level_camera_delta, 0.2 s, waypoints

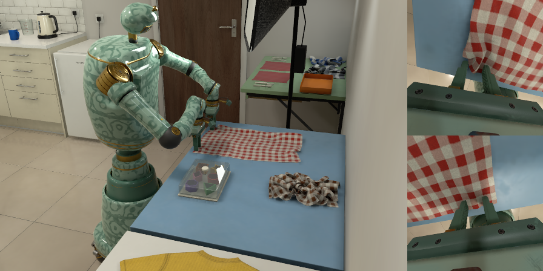R -47 844 1666, 1 100 0, -31 0 -95, 30. L 31 842 1894, 1 100 0, -25 0 -97, 30. Base. Camera 1638, -1 43 90, 100 2 0

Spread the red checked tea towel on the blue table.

R497500494500500501510 L502498505500500500510 B500500500
